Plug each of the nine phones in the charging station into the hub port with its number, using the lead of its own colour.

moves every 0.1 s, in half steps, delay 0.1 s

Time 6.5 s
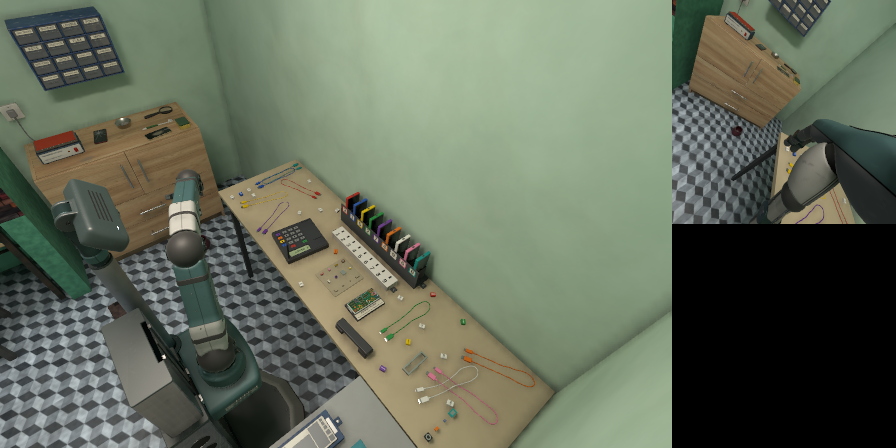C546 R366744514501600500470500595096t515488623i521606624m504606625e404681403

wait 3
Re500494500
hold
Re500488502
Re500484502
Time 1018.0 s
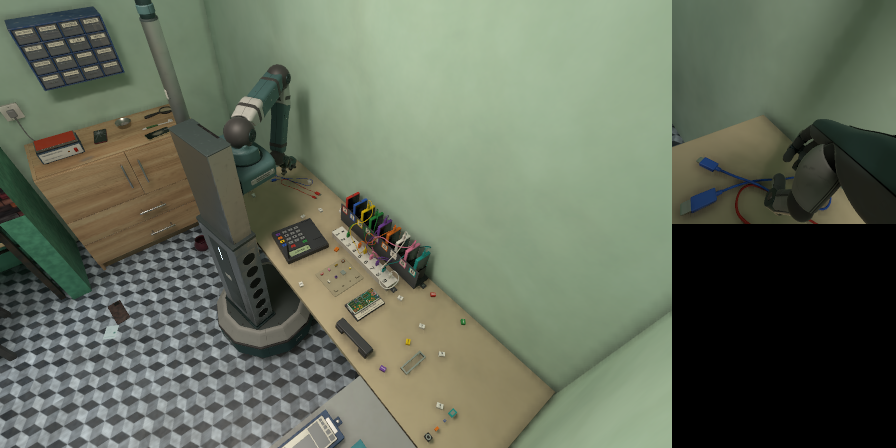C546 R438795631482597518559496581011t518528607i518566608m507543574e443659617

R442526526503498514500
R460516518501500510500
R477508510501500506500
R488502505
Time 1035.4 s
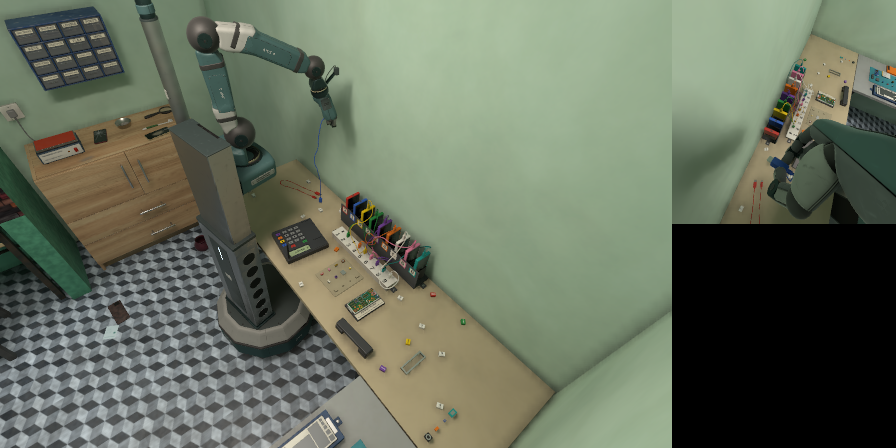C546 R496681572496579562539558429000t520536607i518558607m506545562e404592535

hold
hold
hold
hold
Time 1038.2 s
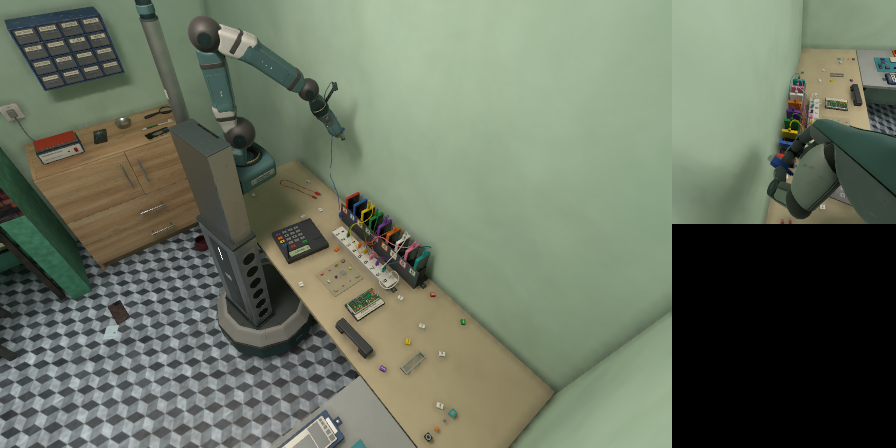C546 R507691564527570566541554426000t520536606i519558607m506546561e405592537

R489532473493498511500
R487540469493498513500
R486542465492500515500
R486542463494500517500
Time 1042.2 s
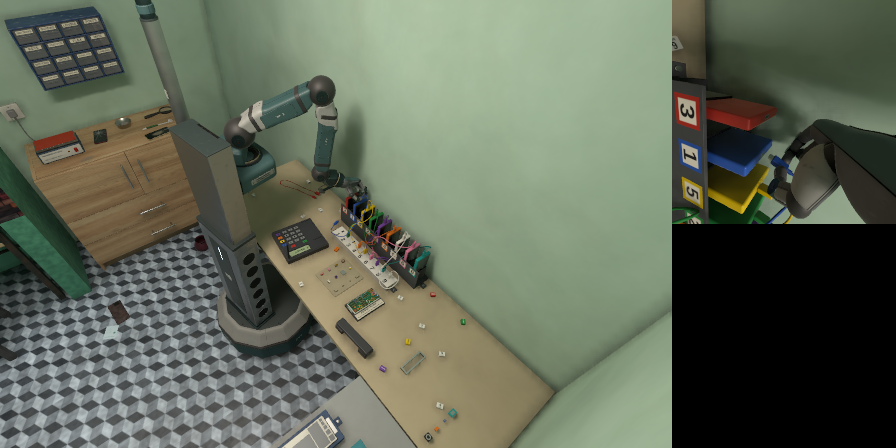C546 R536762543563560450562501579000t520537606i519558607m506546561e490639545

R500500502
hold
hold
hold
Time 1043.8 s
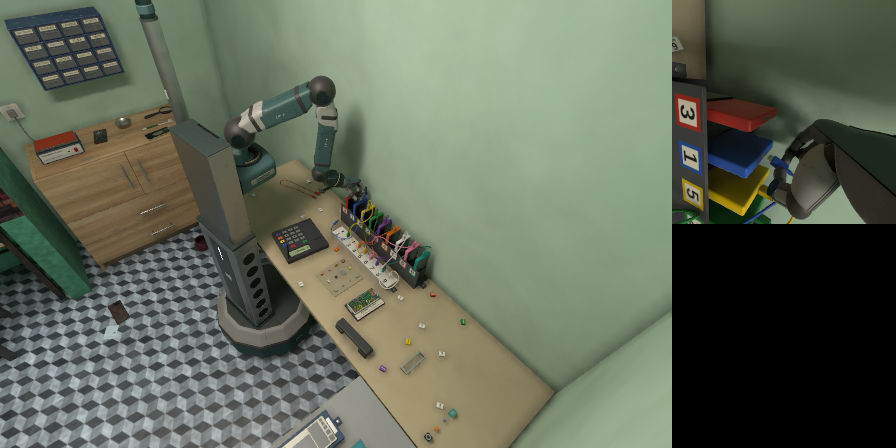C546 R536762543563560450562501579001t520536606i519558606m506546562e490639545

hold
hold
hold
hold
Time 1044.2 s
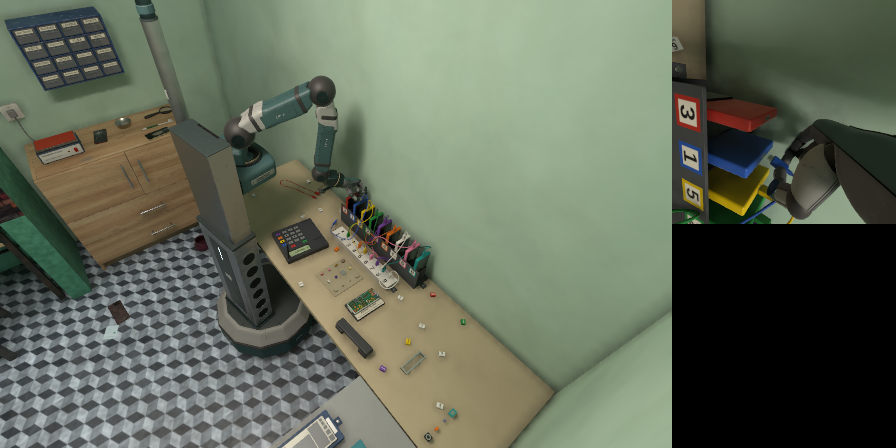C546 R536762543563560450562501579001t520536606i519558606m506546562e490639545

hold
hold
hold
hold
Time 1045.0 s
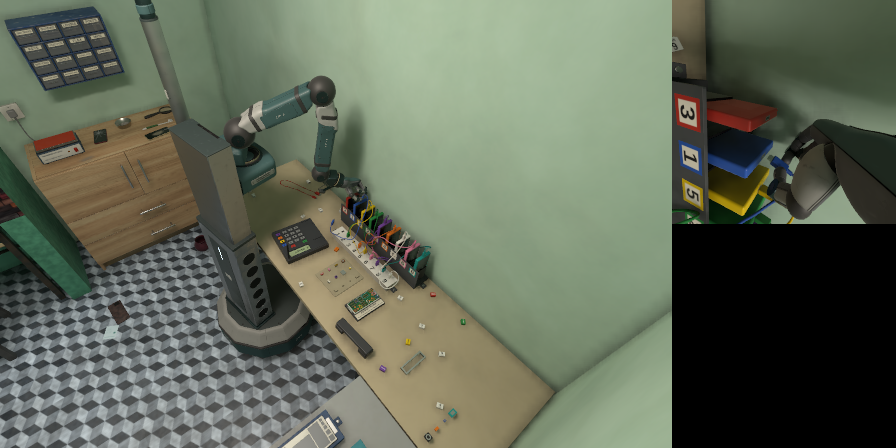C546 R536762543563560450562501579001t520536606i519558606m506546562e490639545

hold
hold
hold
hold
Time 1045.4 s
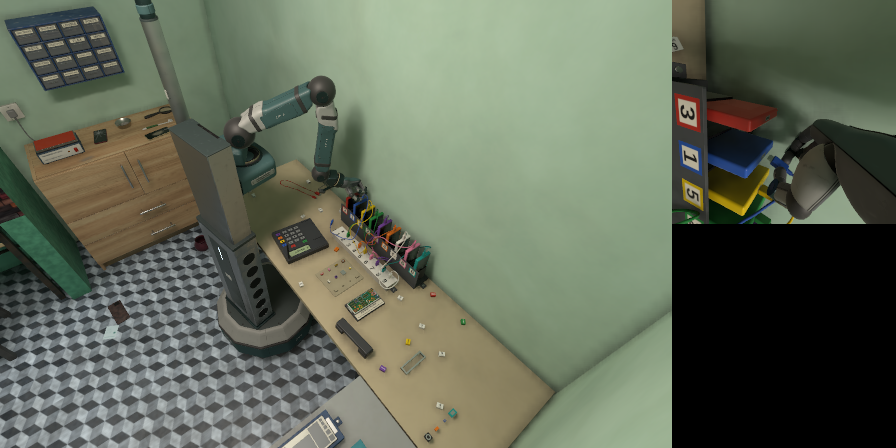C546 R536762543563560450562501579001t520536606i519558606m506546562e490639545

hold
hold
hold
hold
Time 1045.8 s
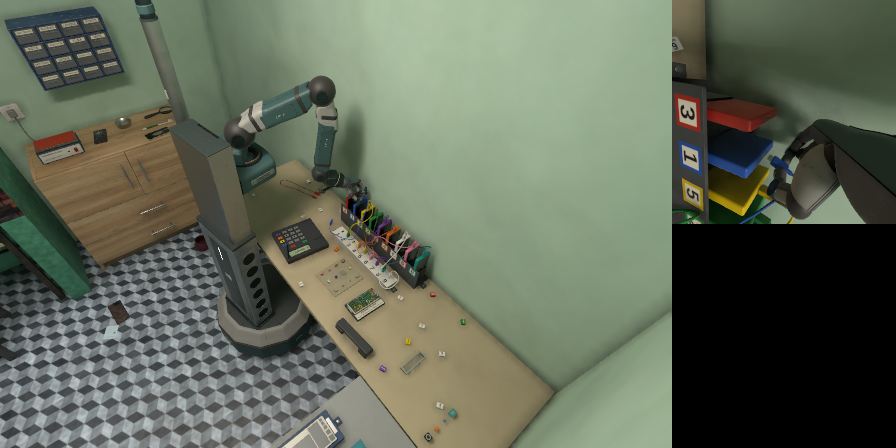C546 R536762543563560450562501579001t520536606i519558606m506546562e490639545

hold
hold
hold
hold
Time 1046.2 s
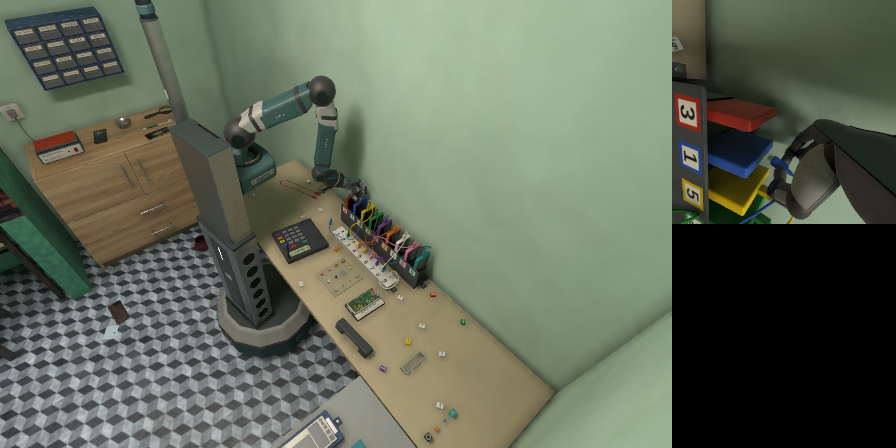C546 R536762543563560450562501579001t520536606i519558606m506546562e490639545

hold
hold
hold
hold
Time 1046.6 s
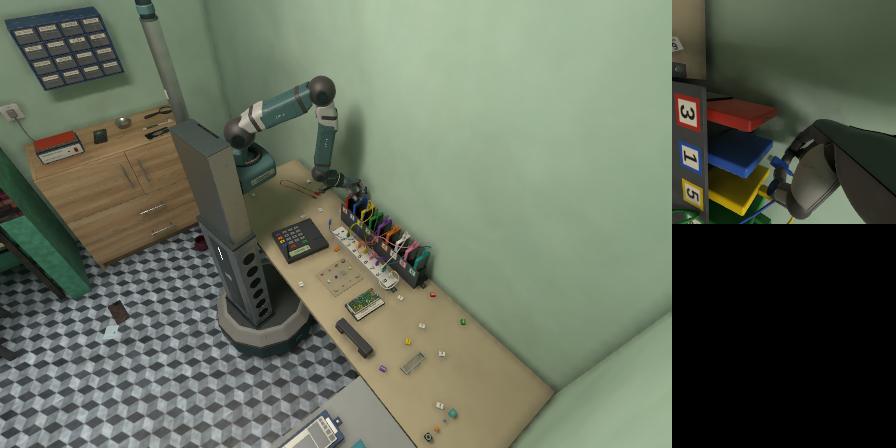C546 R536762543563560450562501579001t520536606i519558606m506546562e490639545

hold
R505502491507508509500
R508504485516514516500
R510506483518518518500t501511495i502489494m500499501
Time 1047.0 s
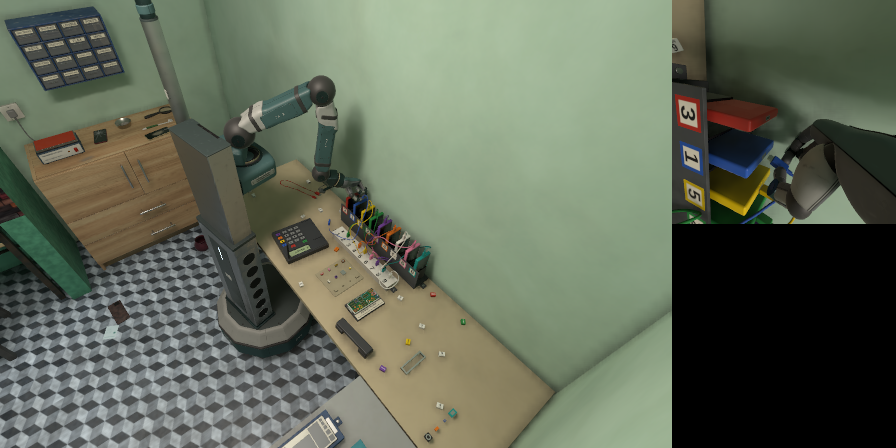C546 R536762542560563450563501577001t520536606i519558606m506546562e490638545

R510506485518518518500t500510495i501490494
R507512489511512513500
R502516496505506506500i500490494
R498512500502502502500t501510495
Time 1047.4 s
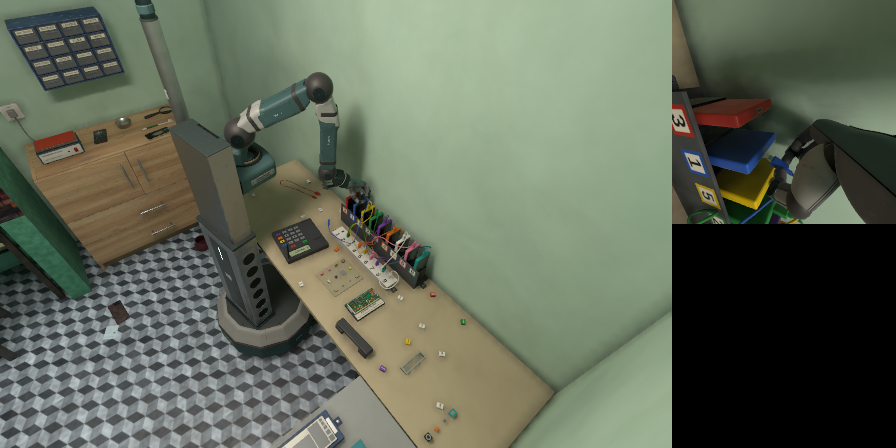C546 R537765539546575452572500569000t520536606i518558607m506545563e488635542

R498504504
R497498506500498500500
R495496507
R495496507500498500500
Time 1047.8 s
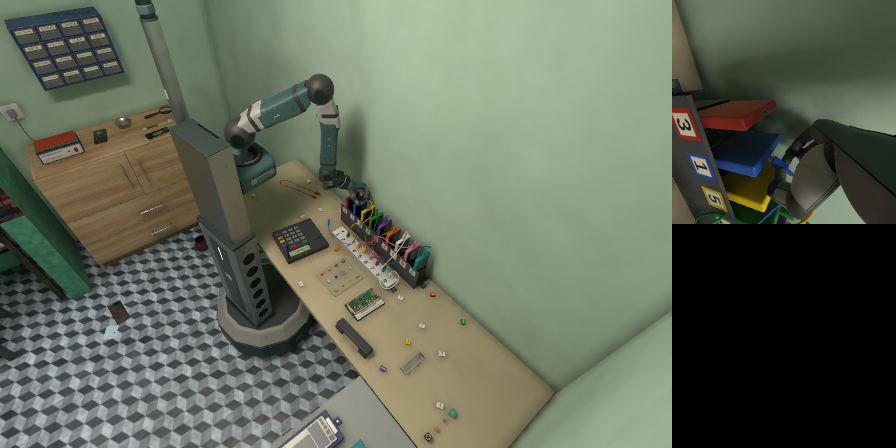C546 R537766540545576453572500569000t520536606i519558607m506545563e489636542

R495496507
R493496507500498500500
R493498509
R493498509500498500500
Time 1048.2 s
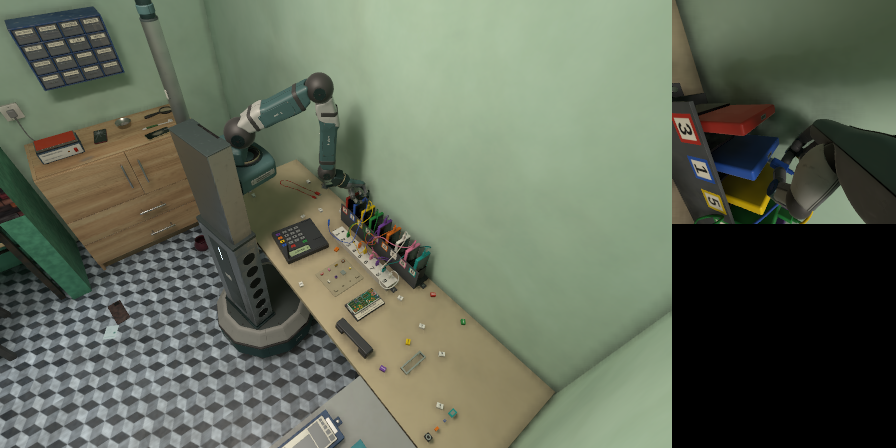C546 R536765541546576453571500570000t520536607i519558607m506545563e488635543

R495498509t501512494i502489494
R497500506500498500500t501515492i502487492
R498500502t501511494i502490494
Rt499513492i501488494
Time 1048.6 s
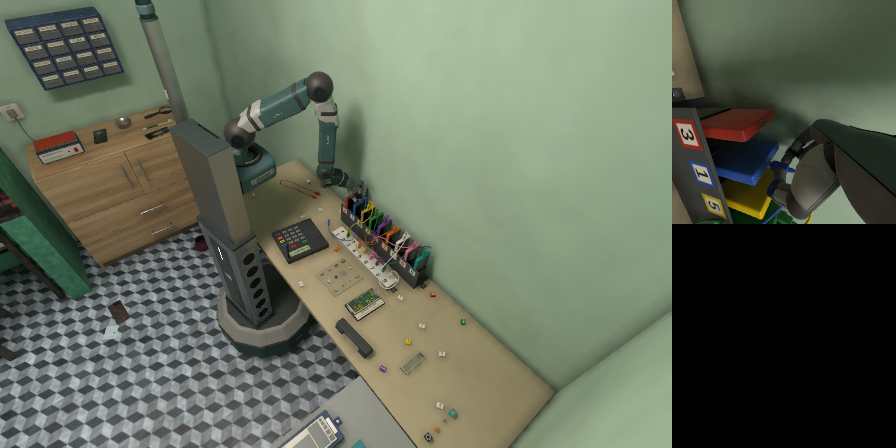C546 R535765543547575454571500571001t520536607i520558607m506545563e488635544

Rt500513492i499489494
Rt500512493
Ri502489494
hold
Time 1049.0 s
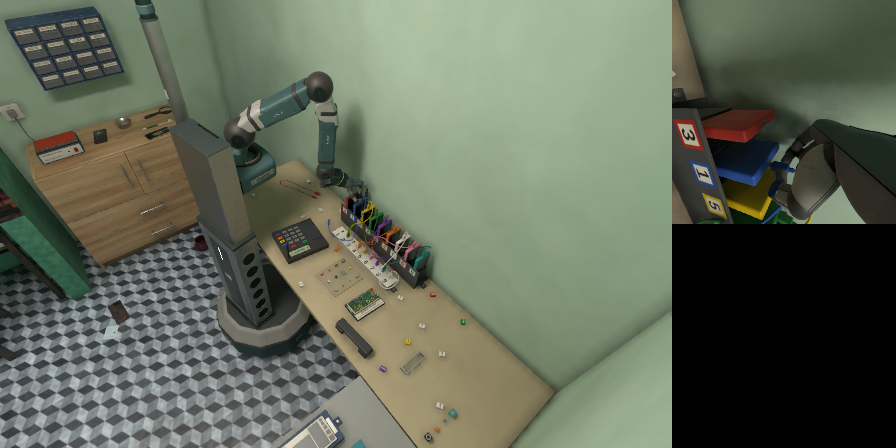C546 R535765543547575454570500571001t519536607i518558608m506545563e488635544

hold
hold
R498500502
hold
R498500502
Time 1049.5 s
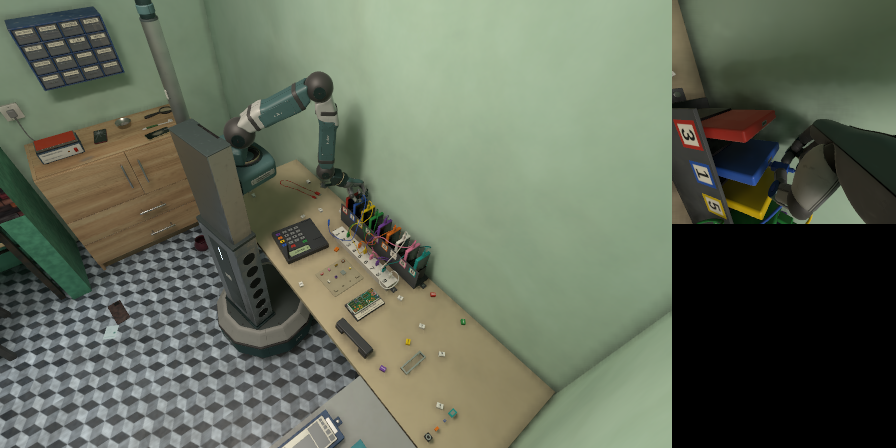C546 R535765543547575454570500571001t518536607i518558608m506545563e488635544

R498498502
R498496502
R500494500
R500492500504504498500
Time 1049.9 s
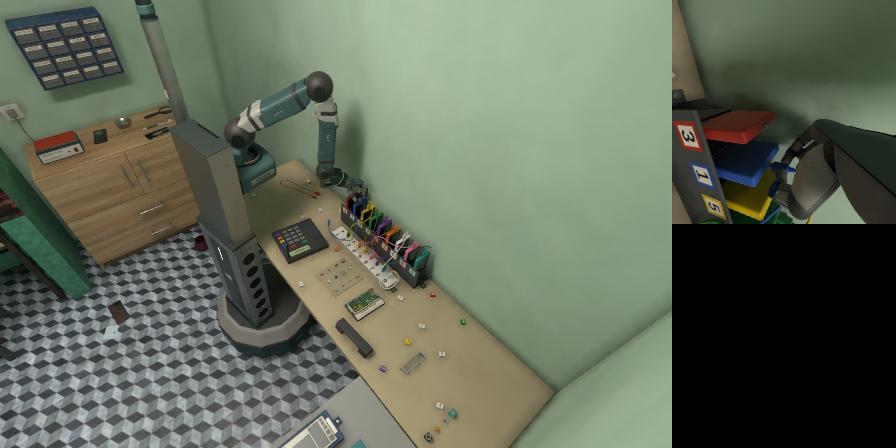C546 R535765543547576454570500571001t518536607i518558608m506545563e488634544

R498490502510506495500
R494494505
R493500507
R495502507
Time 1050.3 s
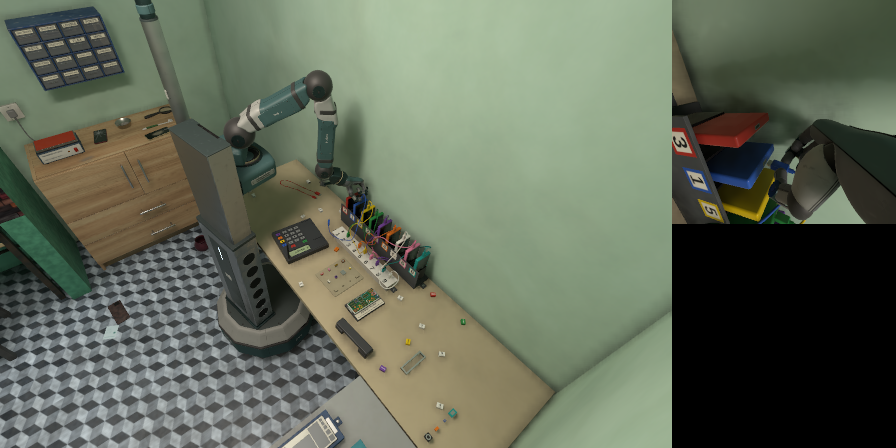C546 R534763543547576456572495569000t518536607i518558608m506545563e487634544

hold
R500502502500500500500
hold
R500500500
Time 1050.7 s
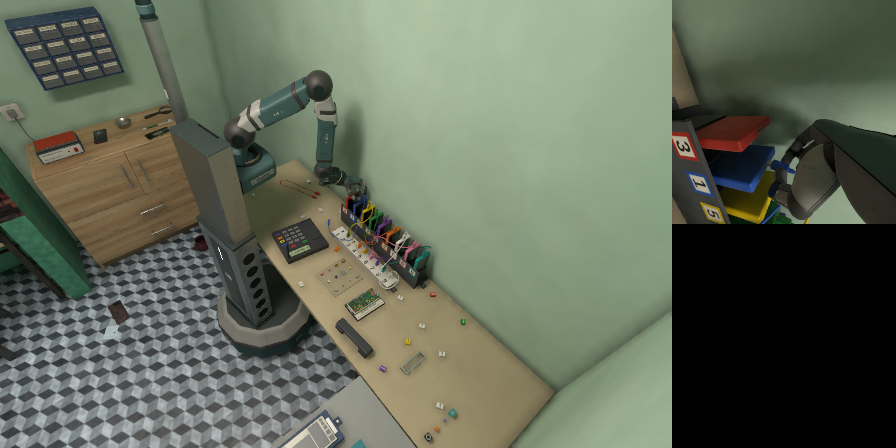C546 R534764544547577456572495569000t518536607i518558608m506545563e488634545

hold
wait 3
R500500498
R501498494
R501500494500502500500
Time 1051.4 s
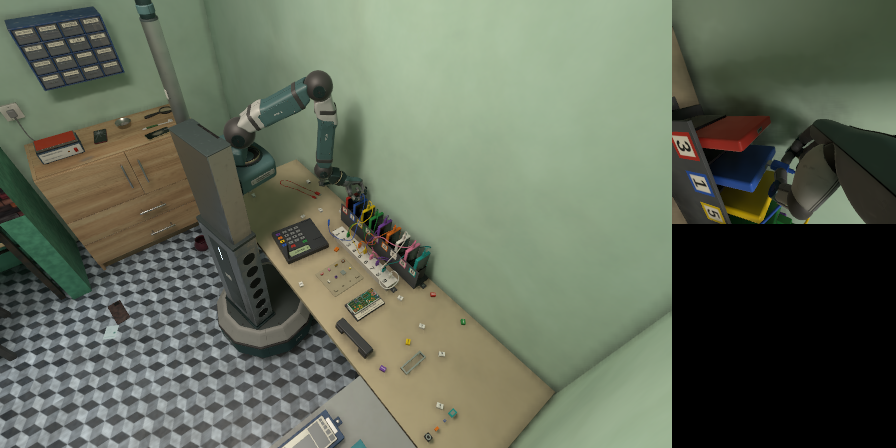C546 R534764544547576456572495569000t518536607i518558608m506545563e488634544

R502500496
hold
R500500498
hold
hold
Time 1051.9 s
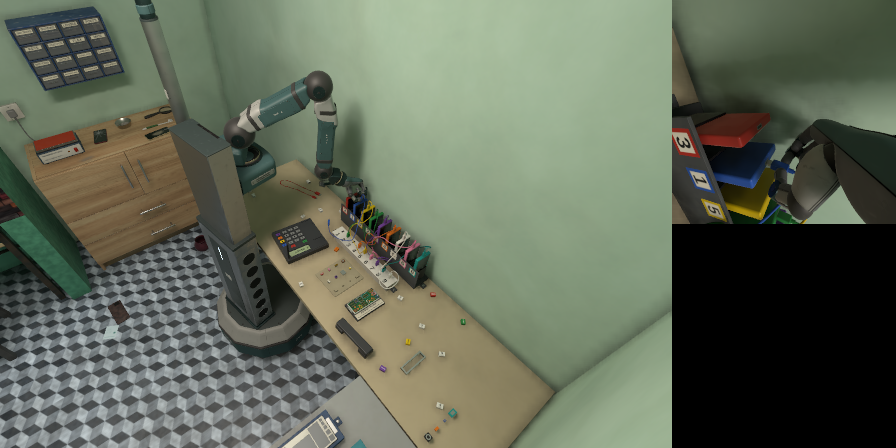C546 R534764543547576456573495569000t518536607i518558608m506545563e488634544

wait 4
R502500502
R502502502
R500502500
hold
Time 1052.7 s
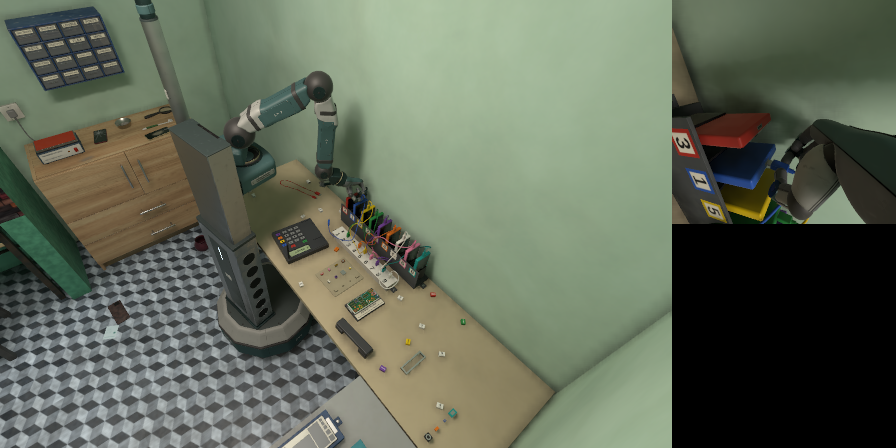C546 R534764543547576456572495569000t518536607i518558608m506545563e488634544

R498502500
R500502500
hold
R500502500
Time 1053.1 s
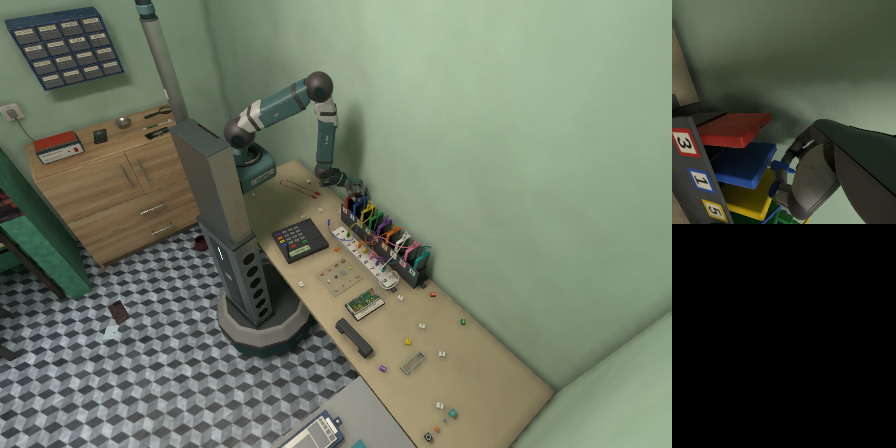C546 R534764543547576456572495569000t518536607i518558608m506545563e488635544

hold
hold
hold
hold
R498500502t501515491i503487492
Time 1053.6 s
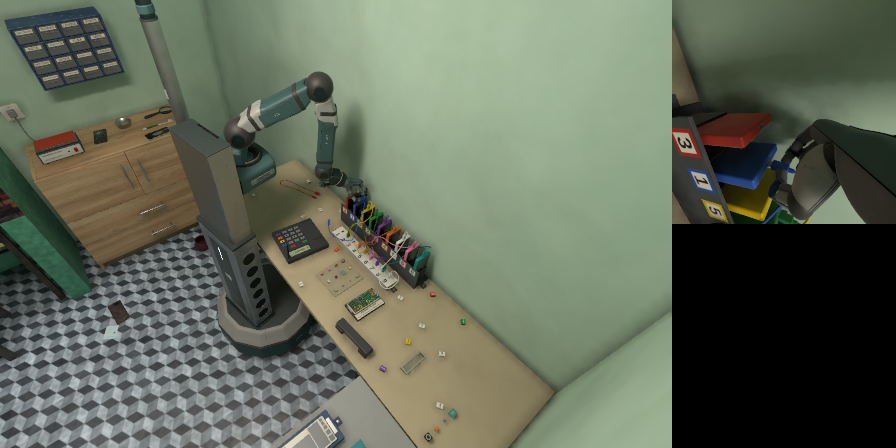C546 R534765543547576456572495569000t518536607i518558608m506545563e488635544

R498500502498498498500t501512493i502489494
R498500502498496496500t501513492i502488493
R498500504498498496500t501512493i502489494
R498500504498498498500
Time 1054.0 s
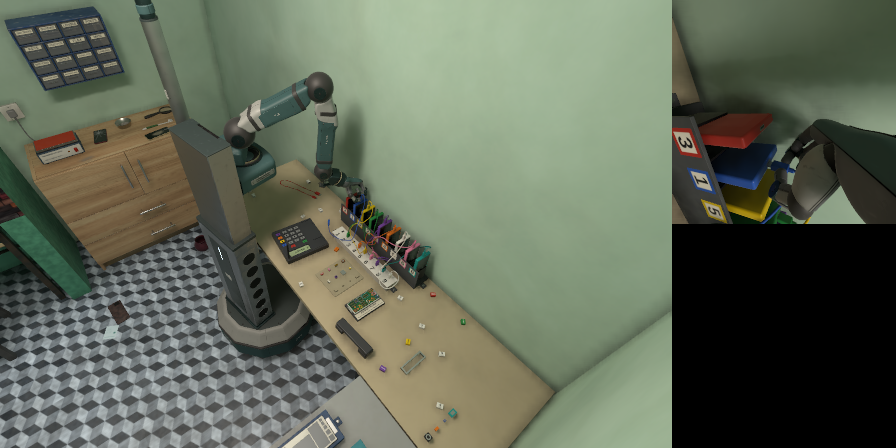C546 R534764544549575456571495570000t518536607i518558608m506545563e488635544

R498502504498498498500
R498502504498498496500
R498502502498498496500t502513492i503488493
Rt502516490i503486491
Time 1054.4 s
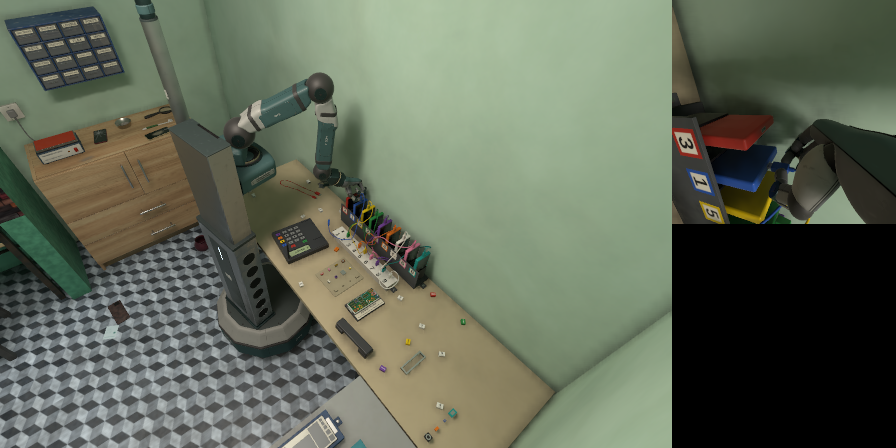C546 R533765544551574456570495571001t518536607i518558608m506545563e489636545

Rt502518488i502483489
Rt503520487i500482488
R500500500
Rt503516491i502485491m500501499
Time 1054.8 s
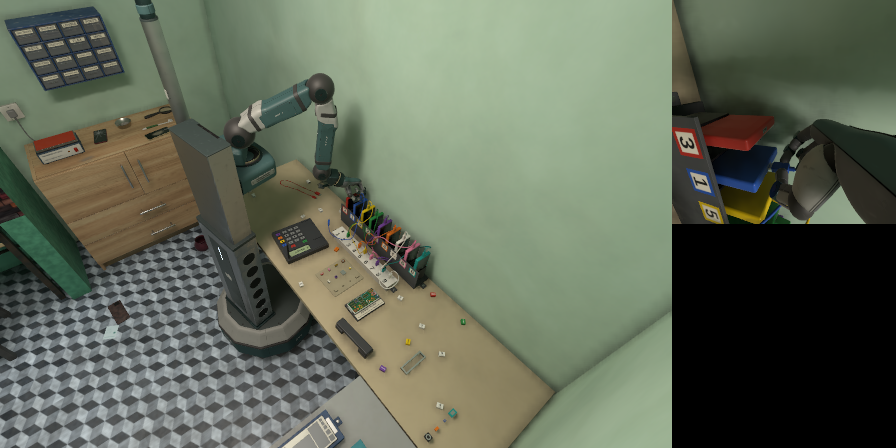C546 R533765544552573455570494572000t517536606i520559608m506545563e489637545

Rt502512493i502488493
Rt502513492i503487492
Ri503487493
R500502500t502512493i502488493
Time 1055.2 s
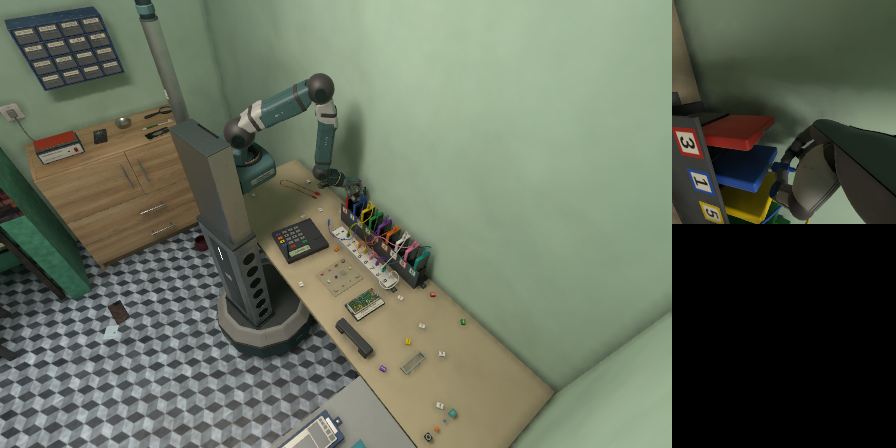C546 R533765545552573455570494572001t517536607i519558608m506546562e489637545

R500504500t502513492i500487492
Rt502516491i497486491m500499501
R500504498t503518489i500483489
Rt503520487i503481487
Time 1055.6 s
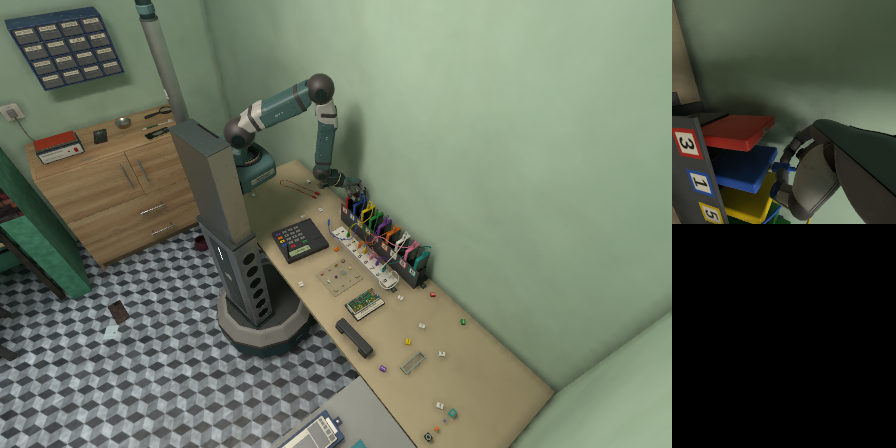C546 R533765545552573455570494572001t517536606i519559608m506546562e489637545

R500504500t504522485i503479485
Rt504524483i504477483
R500504500
hold
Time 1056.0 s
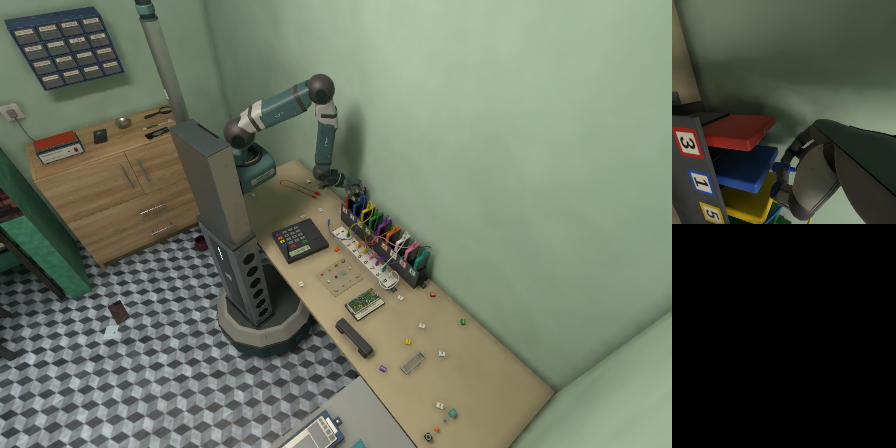C546 R533765544552573455570494572000t517537606i519559609m506545563e489637545

hold
R500504498502502504500
R500504498505504506500
R498504498505504506500
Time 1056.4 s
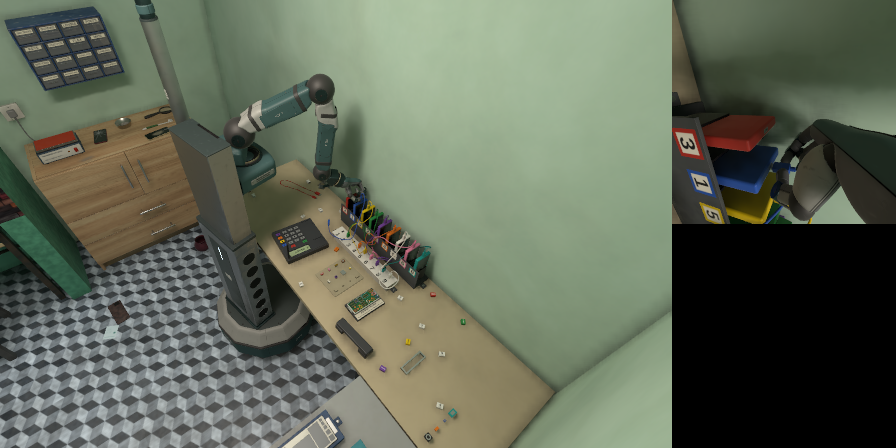C546 R534765545551574456570494571000t516537606i519559609m506545563e489637545

R498504498505504508500
R498506498507506507500
R498506498507506505500
R498506498505504506500
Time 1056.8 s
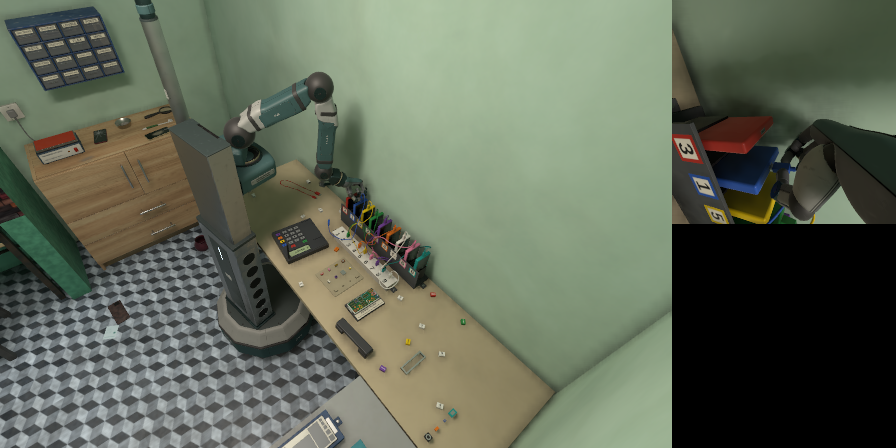C546 R534765544546578457573494568000t516537606i519559609m506545563e488635545

R496506498505504506500
hold
R496508500502502504500
hold
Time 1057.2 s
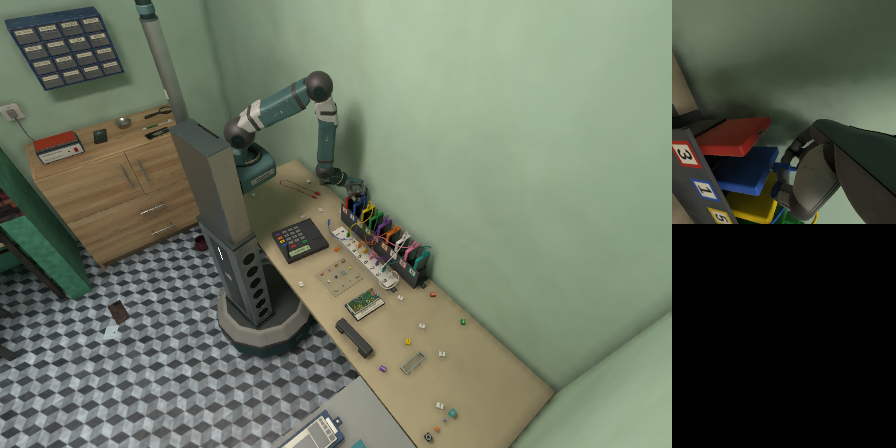C546 R534765544543580459575494566000t516537606i519559609m506545563e488634544

hold
hold
hold
Ri505476481
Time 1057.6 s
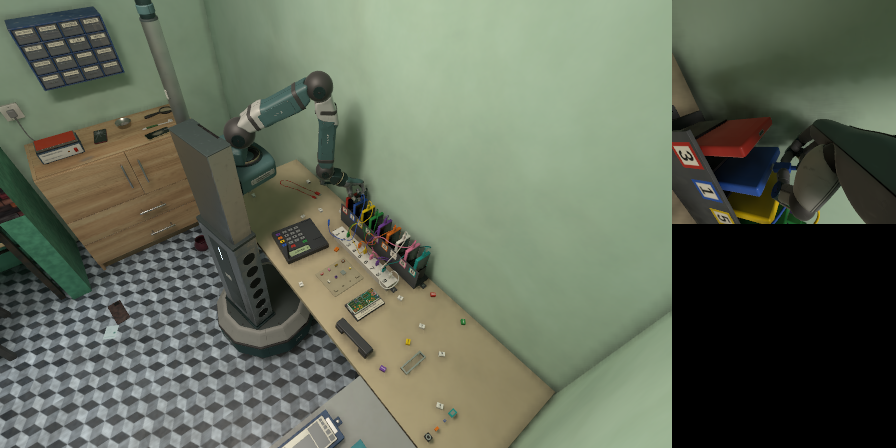C546 R533766544542581459576494565000t516537606i518559609m506545563e488634544

hold
hold
hold
hold
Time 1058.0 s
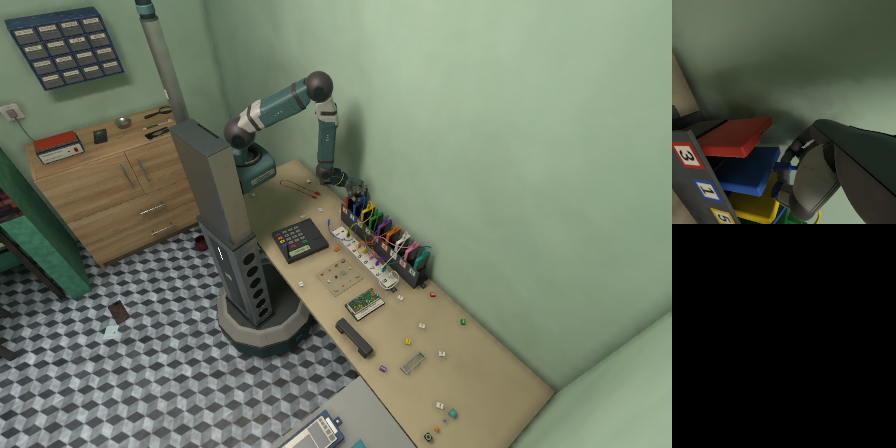C546 R533766544542581459576494565000t516537606i518559609m506545563e488635544

hold
hold
hold
hold
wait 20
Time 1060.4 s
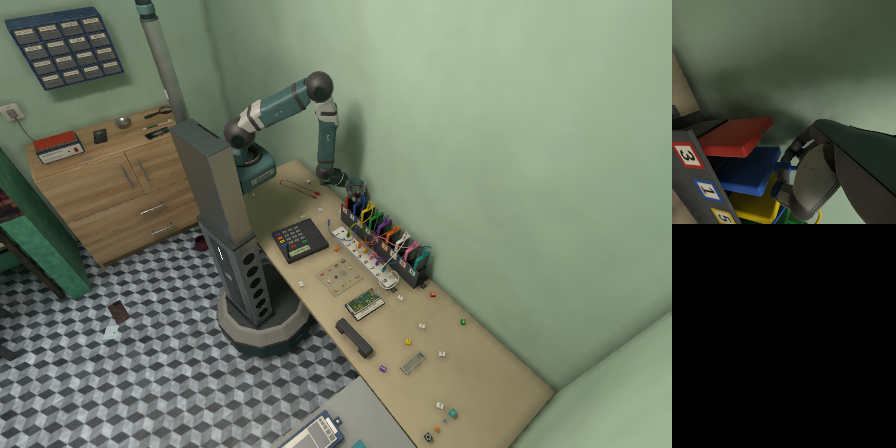C546 R533766544542581459576494565000t516537606i518559609m506545563e488635544

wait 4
R498500500
hold
hold
R498502500
hold
R500504500
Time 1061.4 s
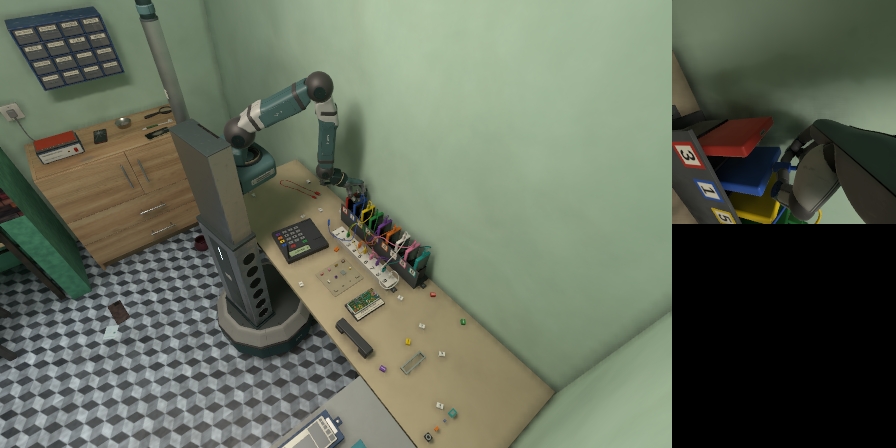C546 R533766544542581459576494565000t516537606i519559609m506545563e488635544

hold
R498506500
hold
hold
R500508500
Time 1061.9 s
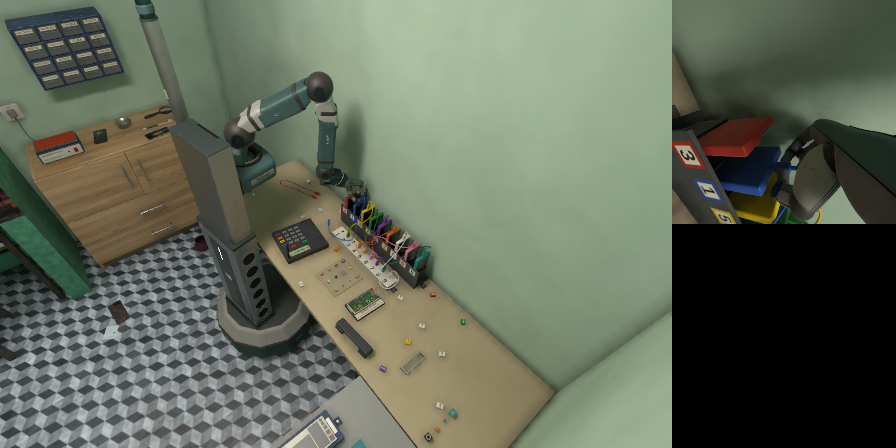C546 R533766544542581459576494565000t516537606i518559609m506545563e488635544

hold
hold
R498508500
R498510500
hold
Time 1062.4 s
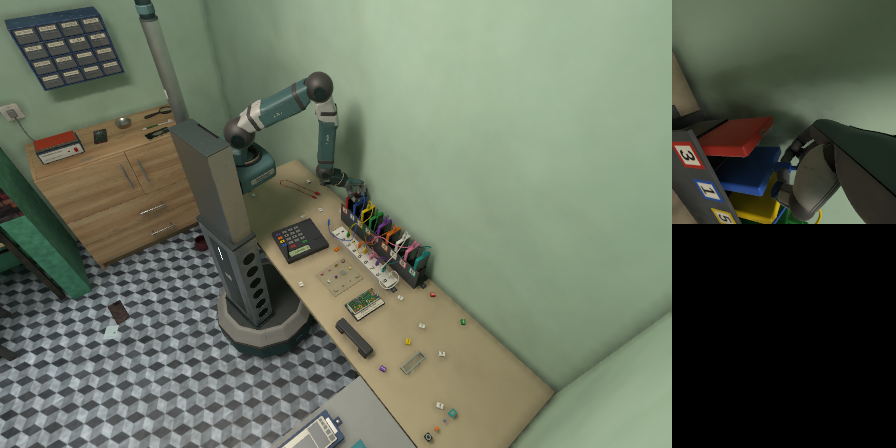C546 R533767544542581459576494565000t516537606i518559609m506545563e488635544

R498512500
R498514500
hold
R498514500
hold
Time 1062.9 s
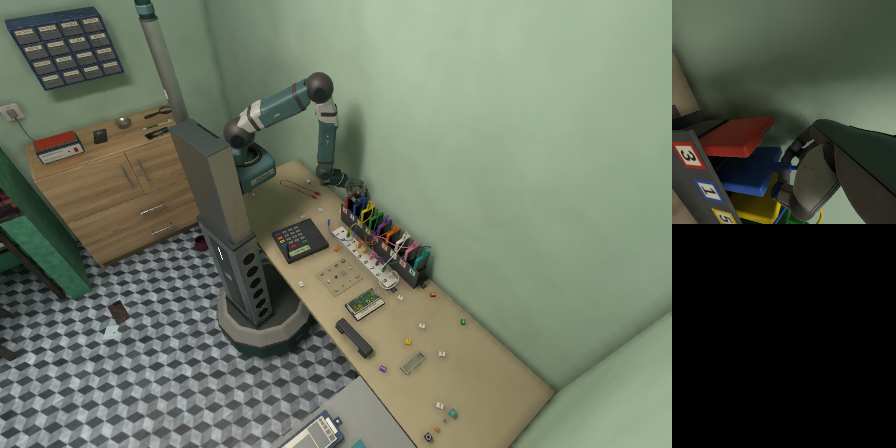C546 R533767544542581459576494565000t516537605i518559609m506545563e488636544

hold
R500510500
R500506500
R500504500
R500500500
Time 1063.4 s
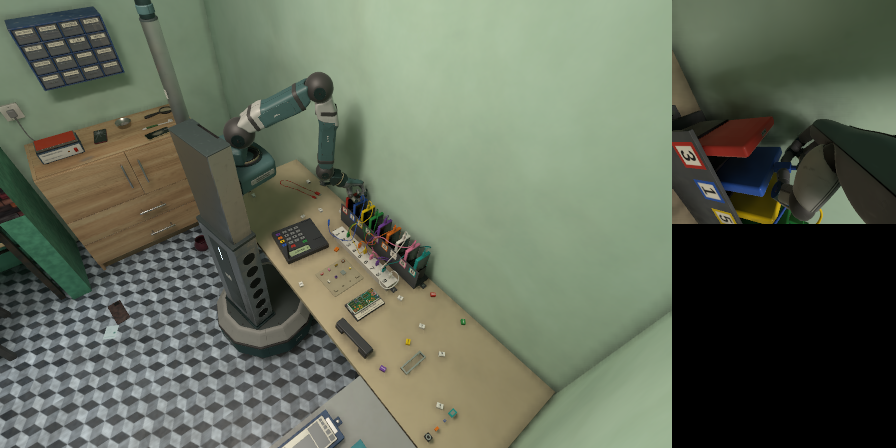C546 R533767544542581459576494565000t516537606i518559609m506545563e488635544

R500498500
hold
R500496500
hold
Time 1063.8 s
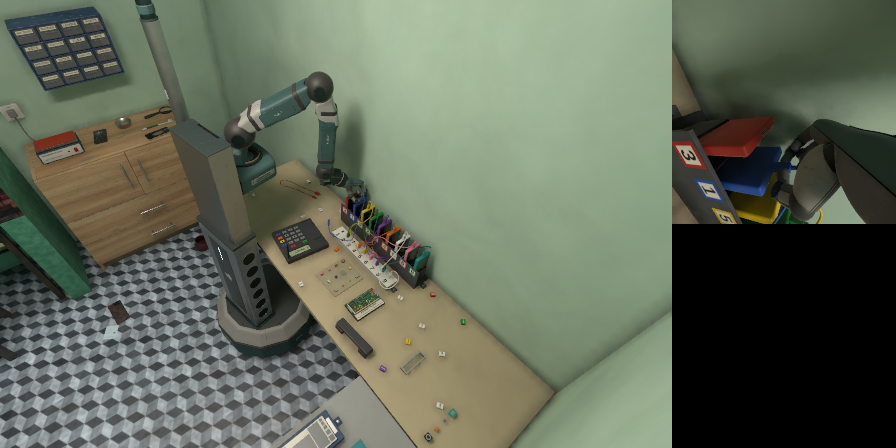C546 R533767544541581459576495565000t516537606i519559609m506545563e488635544

hold
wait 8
Ri505476482
Rt504520487i504479485m500501499
Rt503516490i503483488m500501498
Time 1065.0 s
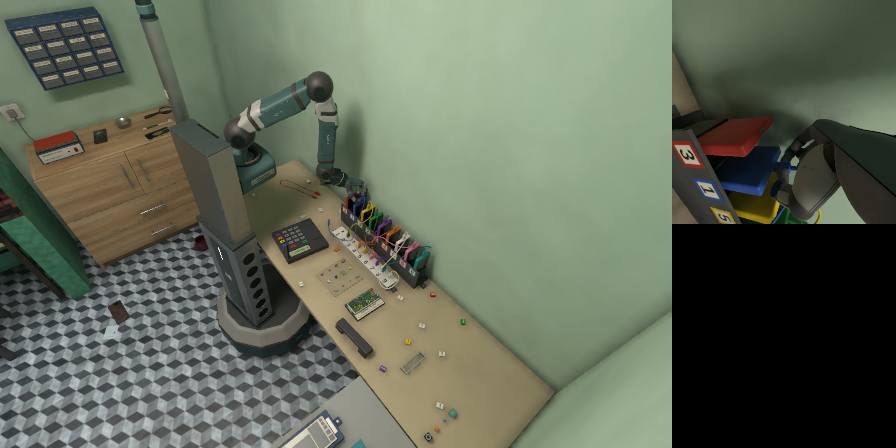C546 R534766544541581459576495565000t517537606i518559609m506545563e488635544

Rt502513493i502486491
Rt502512493i502487492
Rm500500501
Rt501509495i497489493m500499503
